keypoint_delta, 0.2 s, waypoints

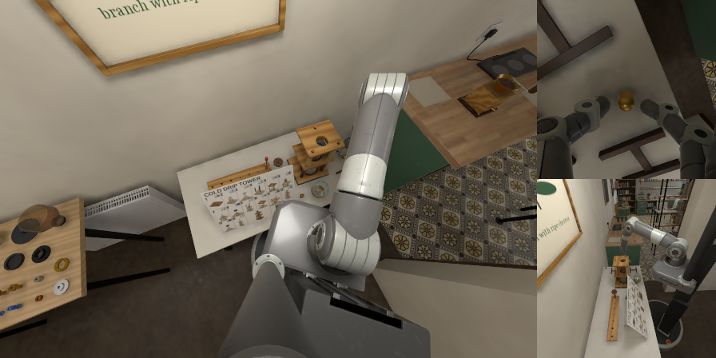R 462 960 532, 0 100 0, 99 0 -15, 37, tips 0 -32 176, 30 121 160, 0 28 177, -30 125 157. Base. Head 17 69. Camera 995, 0 93 36, 100 0 0

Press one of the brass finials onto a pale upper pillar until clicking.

R500506500522500497478500504t500511497i500499500m500484496r500494505 B500500500 E499500
